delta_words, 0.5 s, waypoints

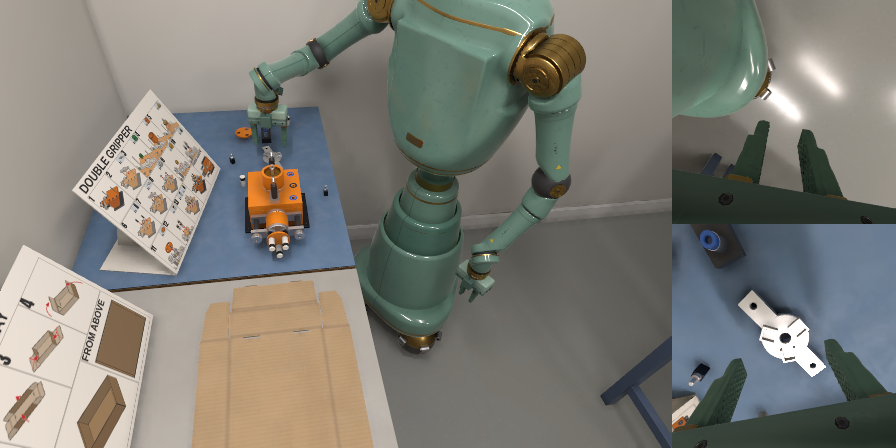R -180 763 1104, 0 100 -1, 100 0 -6, 77. L 480 1155 815, 0 100 0, 63 0 -78, 30. Base. Camera 1638, 2 71 70, 100 -3 0

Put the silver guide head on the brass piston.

R right 2 down 57 tipaway 0 L right 0 B500500500
